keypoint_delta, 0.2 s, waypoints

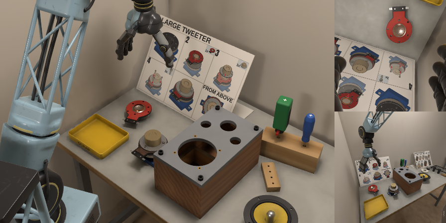R -84 871 1320, 0 100 0, -90 0 44, 145, tips 0 -85 177, 30 83 179, 0 83 179, -30 83 179. Camera 1125, -1 65 76, 100 2 0

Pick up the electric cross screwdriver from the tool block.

R549490477471500483531500516t500509499i500490499m500490499r500490499
